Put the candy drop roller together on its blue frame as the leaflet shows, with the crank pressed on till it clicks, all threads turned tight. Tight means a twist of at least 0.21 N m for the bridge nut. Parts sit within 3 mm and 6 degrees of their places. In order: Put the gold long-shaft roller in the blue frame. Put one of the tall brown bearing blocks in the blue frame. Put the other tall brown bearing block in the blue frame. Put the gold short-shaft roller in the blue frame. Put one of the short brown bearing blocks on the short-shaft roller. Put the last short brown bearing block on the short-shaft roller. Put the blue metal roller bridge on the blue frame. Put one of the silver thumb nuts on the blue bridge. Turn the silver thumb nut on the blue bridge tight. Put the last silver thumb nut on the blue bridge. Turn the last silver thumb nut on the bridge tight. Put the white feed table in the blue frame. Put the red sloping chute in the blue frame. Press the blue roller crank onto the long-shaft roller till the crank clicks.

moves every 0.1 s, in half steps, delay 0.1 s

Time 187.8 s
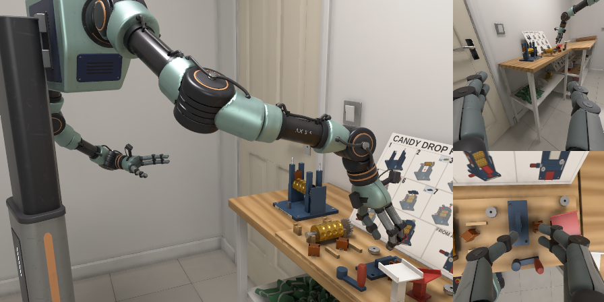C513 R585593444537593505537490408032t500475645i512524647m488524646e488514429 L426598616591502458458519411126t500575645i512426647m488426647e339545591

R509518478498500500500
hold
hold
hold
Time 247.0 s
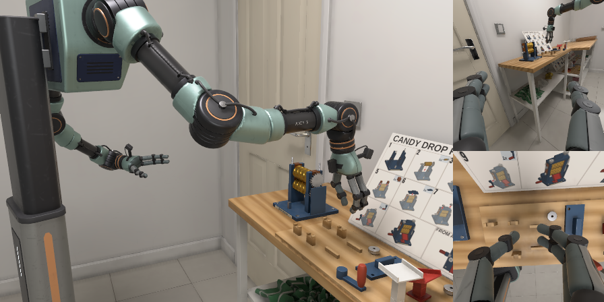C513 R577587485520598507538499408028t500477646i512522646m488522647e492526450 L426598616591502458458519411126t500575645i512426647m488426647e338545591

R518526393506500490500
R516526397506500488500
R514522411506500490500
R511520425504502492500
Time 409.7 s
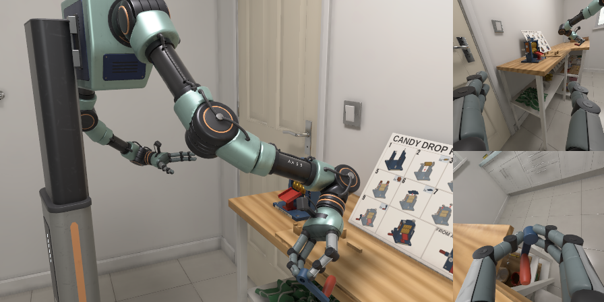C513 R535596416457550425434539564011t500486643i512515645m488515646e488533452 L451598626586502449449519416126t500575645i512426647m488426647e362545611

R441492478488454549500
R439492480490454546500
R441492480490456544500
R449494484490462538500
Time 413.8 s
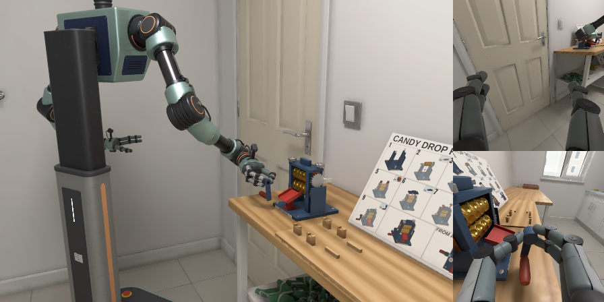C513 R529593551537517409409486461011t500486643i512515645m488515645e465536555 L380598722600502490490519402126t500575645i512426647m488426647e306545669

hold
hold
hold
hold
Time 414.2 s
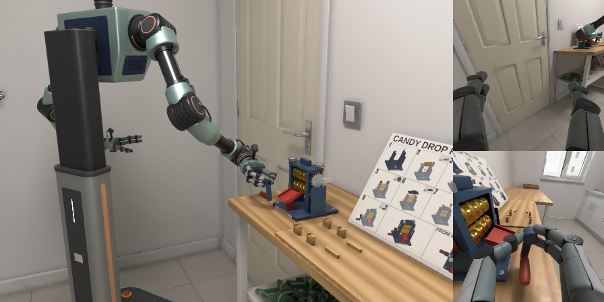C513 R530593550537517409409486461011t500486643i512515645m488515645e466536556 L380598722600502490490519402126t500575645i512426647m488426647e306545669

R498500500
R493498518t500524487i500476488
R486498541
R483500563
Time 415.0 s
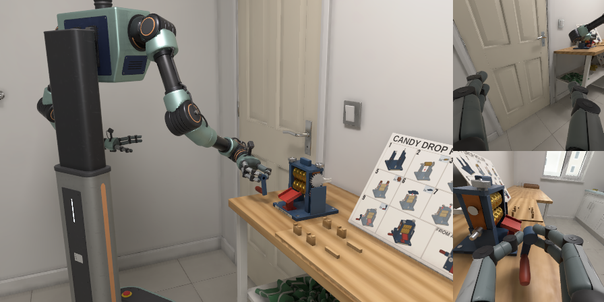C513 R528593567537517409409487461011t500486643i512515645m488514645e462544568 L380598721600502490490519402126t500575645i512426647m488426647e306545669

R580504549
R577508527
R565512513
R542518498502500502500
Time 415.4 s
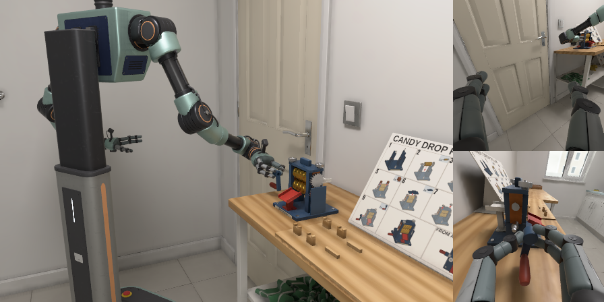C513 R543595579537517408409486461011t500486643i512515645m488514645e471545586 L380598722600502490490519402126t500575645i512426647m488426647e306545669

R524520491
R510514492
hold
hold
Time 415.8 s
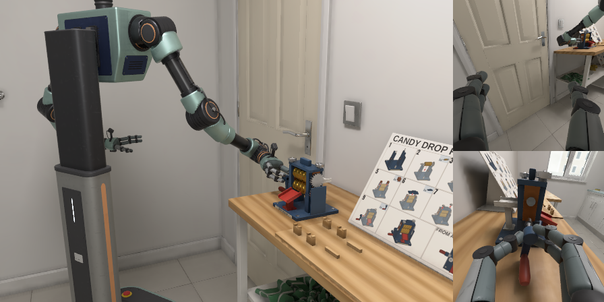C513 R549599579536517408409486461011t500486643i512515645m488514645e476543593 L380598721600502490490519402126t500575645i512426647m488426647e306545669

hold
hold
R498498498498500500500
R500498498496502502500t500524488m500475487
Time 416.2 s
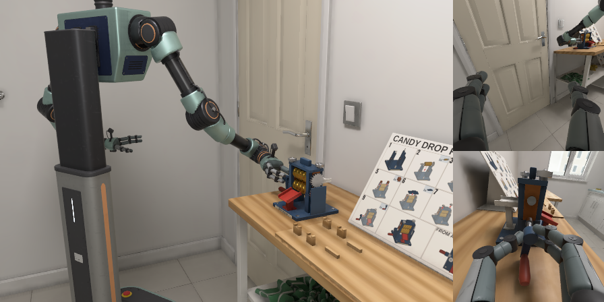C513 R550599579536518409409486461011t500486643i512515645m488514645e476543593 L380598721600502490490519402126t500575645i512426647m488426647e306545669

R500498500496502504500
R500498500494502504500
R498498498494502504500
R498498498496502504500
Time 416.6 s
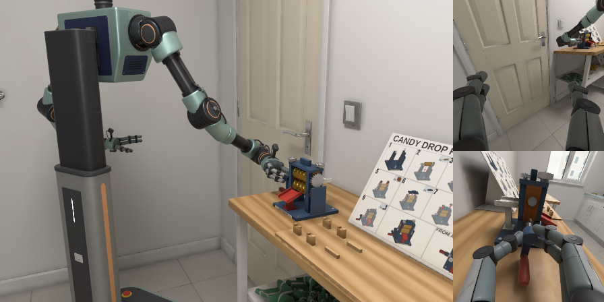C513 R550599579535515407409482463012t500485644i512514645m488514645e477543596 L380598722600502490490519402126t500575645i512426647m488426647e306545669

R498498498496502504500
R500498498496502504500
R500498496
R502498492
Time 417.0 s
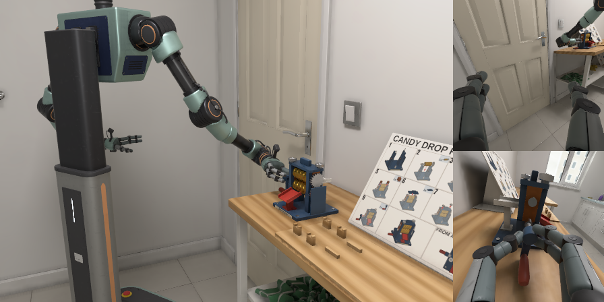C513 R550599578533513406409478465012t500485644i512514645m488514645e478542598 L380598721600502490490519402126t500575645i512426647m488426647e306545669

R502498488500502500500
R502498488
R504498490500500500500
R504498490
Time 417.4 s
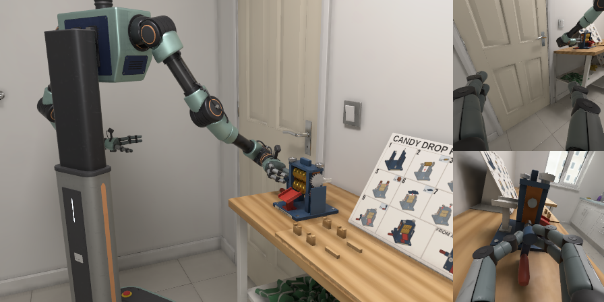C513 R550599577532513406409477466012t500485644i512514645m488514645e479542598 L380598721600502490490519402126t500575645i512426647m488426647e306545669

R502498490
R502498490
R502498488
R502498488
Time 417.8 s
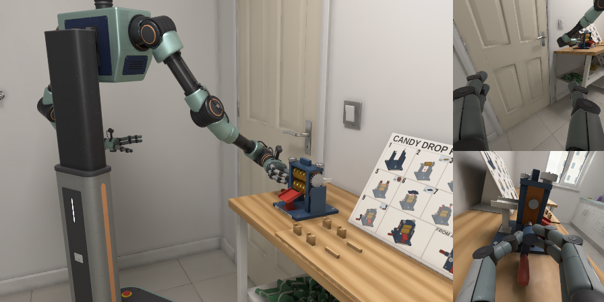C513 R551599575532513406409477466012t500485644i512514645m488514645e480541597 L380598722600502490490519402126t500575645i512426647m488426647e306545669

R502498490
R502498490
hold
hold
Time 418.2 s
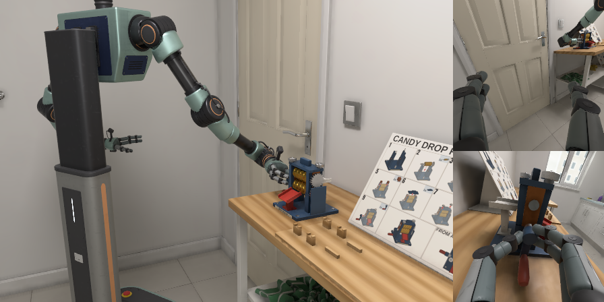C513 R552599573532513406409477466011t500485644i512514645m488514645e480541596 L380598721600502490490519402126t500575645i512426647m488426647e306545669

R502498492
R503498486
R503498482
R507498478
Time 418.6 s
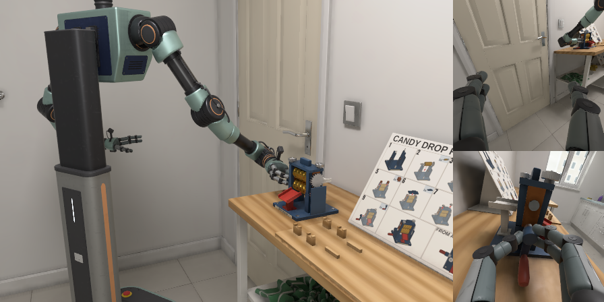C513 R552599572532513406409477465011t500485644i512514645m488514645e480541596 L380598722600502490490519402126t500575645i512426647m488426647e306545669

R509498472t500525487m500477488
R511498470
R511498470t500528484i500478490m500479491
R509498474
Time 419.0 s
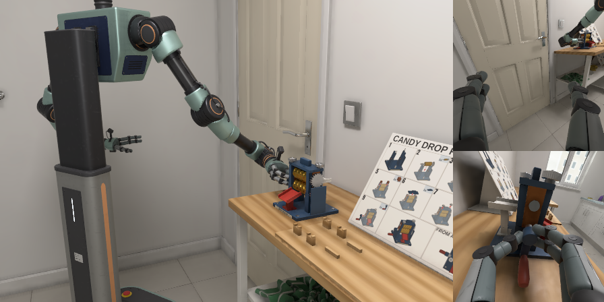C513 R553599572532513406409477465011t500485644i512514645m488513644e481541596 L380598722600502491490519402126t500575645i512426647m488426647e306545669

R505498482
R500498494
R496498502
R492498508
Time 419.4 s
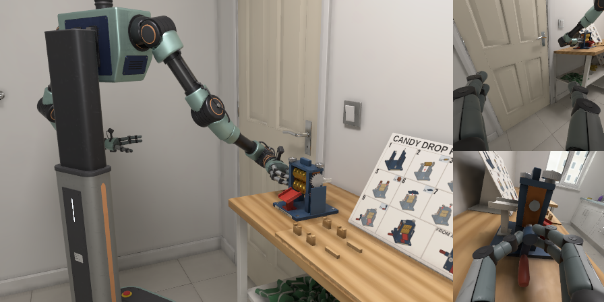C513 R553599572532513406409477466011t500486644i512514645m488514645e480541596 L380598722600502490490519402126t500575645i512426647m488426647e306545669

R490498510
R490498512
R490498512
hold
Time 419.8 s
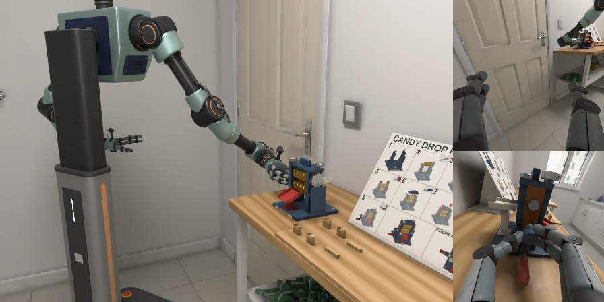C513 R552599572532513406409477466011t500485644i512514645m488514645e480541596 L381598721600502490490519402126t500575645i512426647m488426647e306545669

hold
R494498504
R496498498t500521489i500483493m500483493
R496498498t500508497i500494498m500494498
Rt500499500i500501500m500501500
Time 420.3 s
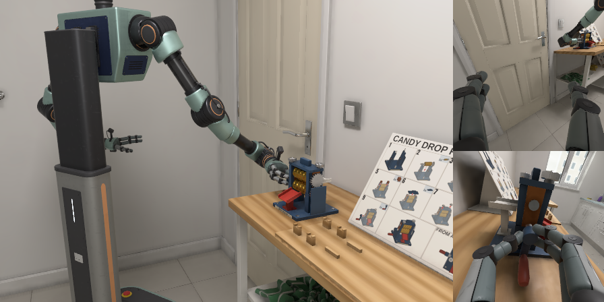C513 R552599572532513406409477466011t500485644i512514645m488514645e480541596 L381598721600502490490519402126t500575645i512426647m488426647e306545669

Rt500498500i500502500m500502500
Rt500498500i500503500m500503500
Rt500497500i500504500m500504500
Rt500494500i500507500m500508500
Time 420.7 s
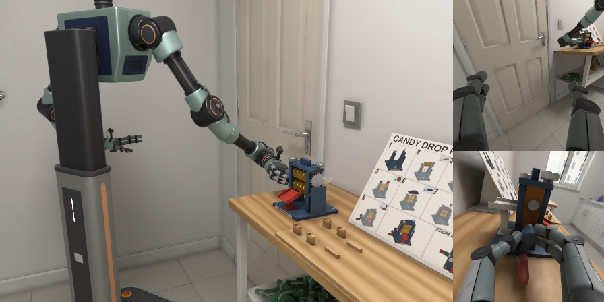C513 R552599572532513406409477466018t500482644i512517646m488517646e480541596 L380598721600502490490519402126t500575645i512426647m488426647e306545669

Rt500493501i500507501
Rt500495501i500504501m500505501
hold
R498498502i500501500
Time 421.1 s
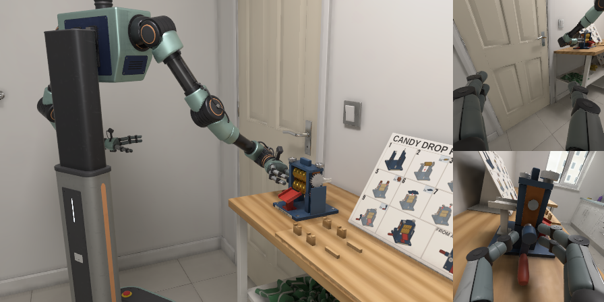C513 R552599572532513406409477466031t500475645i512523647m488524646e480541596 L380598722600502490490519402126t500575645i512426647m488426647e306545669

R495492514
R489484528t500496500i500505500m500504500
R487466533t500487500i500513500m500512500
R487446527t500486500i500513500m500513500
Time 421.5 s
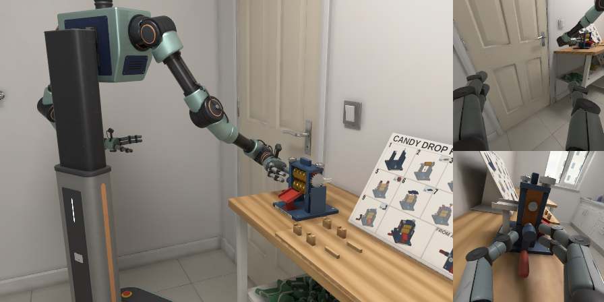C513 R551597577532513406409477465035t500473645i512526647m488526647e479542596 L380598721600502490490519402126t500575645i512426647m488426647e306545669

R492436512i500510500
R496440500
R500450498
R500462498
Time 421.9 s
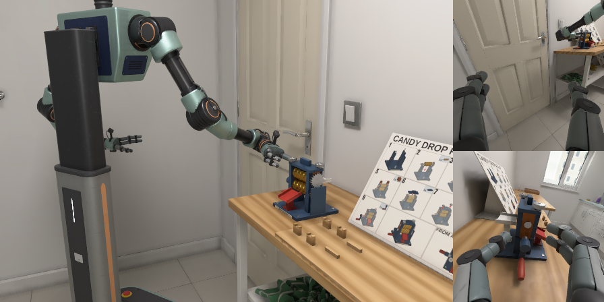C513 R549584580533513406409477465059t500461645i512537647m488537647e477542587 L380598721600502490490519402126t500575645i512426647m488426647e306545669

R500478498498500498500m500501500
hold
hold
hold
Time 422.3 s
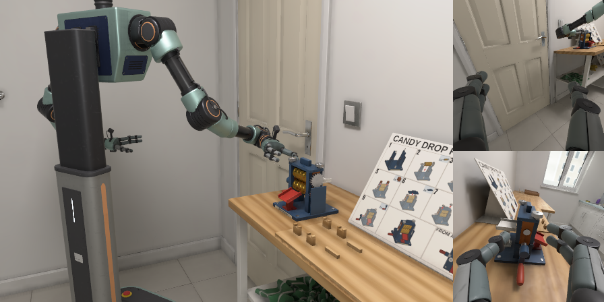C513 R550581580533513406409478465060t500461645i512538647m488538647e477542584 L380598722600502490490519402126t500575645i512426647m488426647e306545669

hold
hold
hold
R498498500
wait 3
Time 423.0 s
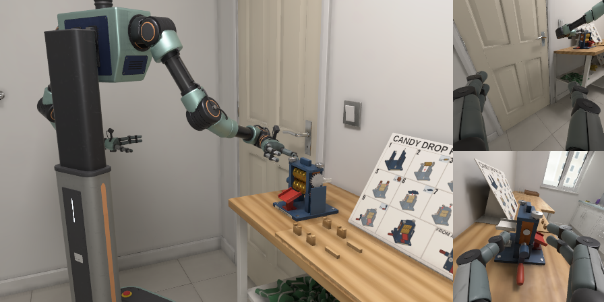C513 R549581580533512406409478465060t500461645i512538647m488538647e477542584 L380598721600502490490519402126t500575645i512426647m488426647e306545669

hold
hold
hold
hold
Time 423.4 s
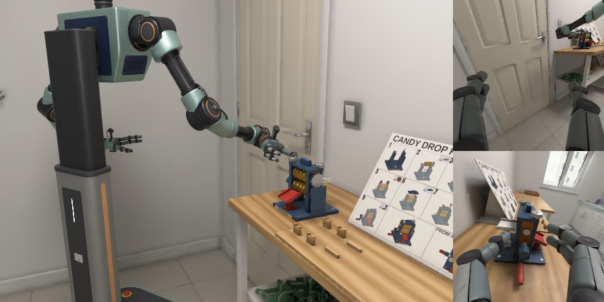C513 R549581580533512406409478465060t500461645i512538647m488538647e477542584 L380598721600502490490519402126t500575645i512426647m488426647e306545669

hold
hold
hold
hold
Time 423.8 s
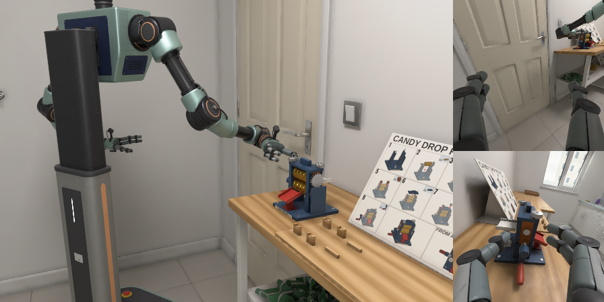C513 R549581580533512406409478465060t500461645i512538647m488538647e477542584 L380598721600502490490519402126t500575645i512426647m488426647e306545669

done
